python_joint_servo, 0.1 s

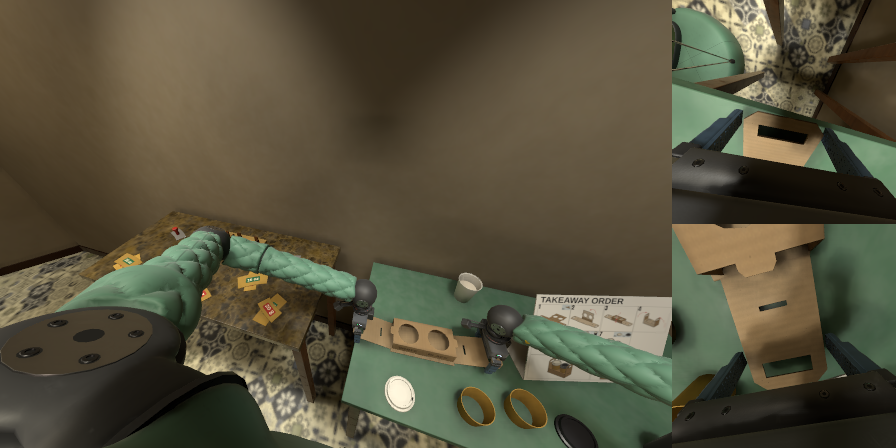R joints 68 47 -108 101 -118 65 -40, 673 -262 30, 2 -9 -100, 97 26 0, 110. L joints 52 46 -92 113 52 -74 -2, 559 162 35, 0 0 -100, 97 26 0, 110. Torso joints 925. Base. Camera 140 39 876, 69 36 -63, 47 -89 0
right.servo_j([1.195, 0.812, -1.889, 1.766, -2.064, 1.135, -0.693])
right.gripper.move(0.110)
left.servo_j([0.902, 0.805, -1.613, 1.977, 0.909, -1.298, -0.030])
left.gripper.move(0.110)
torso.move(0.925)
base.move(0.000, 0.000, 0.000)

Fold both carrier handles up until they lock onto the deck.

right.servo_j([1.209, 0.794, -1.921, 1.761, -2.149, 1.218, -0.636])
left.servo_j([0.899, 0.802, -1.614, 1.972, 0.906, -1.295, -0.030])
